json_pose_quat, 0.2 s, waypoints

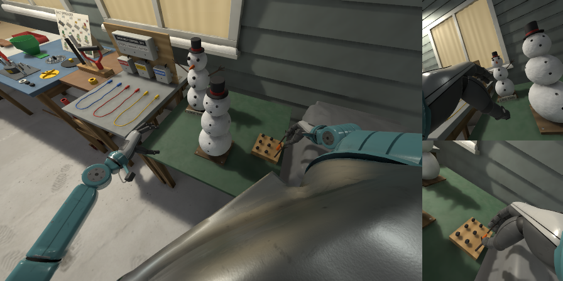R 237 -521 211, 24 14 -96, 58 -82 2, 28, tips 15 26 124, 21 68 125, 4 68 125. L 521 -37 239, 15 -74 -65, -67 40 -62, 85, tips 15 3 125, 21 -97 126, 4 -96 125. Base. Head -33 54. Camera 114 -40 701, 49 -32 -81, -55 -84 0
{"right": {"position": [0.237, -0.521, 0.211], "rotation": [0.031, -0.943, -0.300, -0.138], "gripper": 0.028, "thumb": [0.015, 0.026, 0.124], "index": [0.021, 0.068, 0.125], "middle": [0.004, 0.068, 0.125]}, "left": {"position": [0.521, -0.037, 0.239], "rotation": [0.085, 0.361, -0.834, 0.410], "gripper": 0.085, "thumb": [0.015, 0.003, 0.125], "index": [0.021, -0.097, 0.126], "middle": [0.004, -0.096, 0.125]}, "base": [0.000, 0.000, 0.000], "head": [-0.577, 0.942]}

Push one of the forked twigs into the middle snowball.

{"right": {"position": [0.230, -0.536, 0.195], "rotation": [0.030, -0.960, -0.246, -0.128]}, "left": {"thumb": [0.015, 0.003, 0.124]}, "head": [-0.575, 0.942]}
